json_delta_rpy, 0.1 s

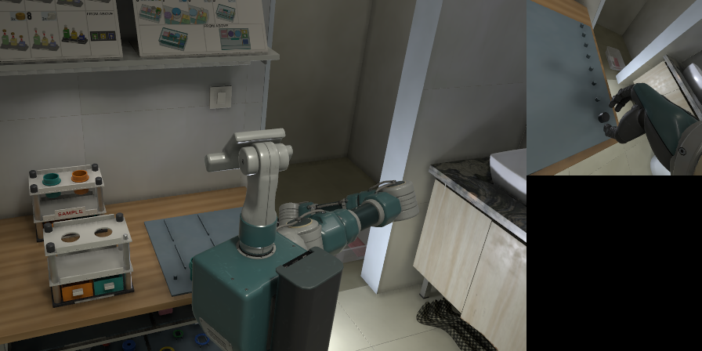R 351 -474 55, 1 0 -100, 48 -88 0, 34, tips 15 23 124, 24 72 125, 6 71 125, -10 40 66, -21 39 59. Base. Camera -563 638 1092, 61 -64 -47, -70 -71 7

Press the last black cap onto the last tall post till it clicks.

{}
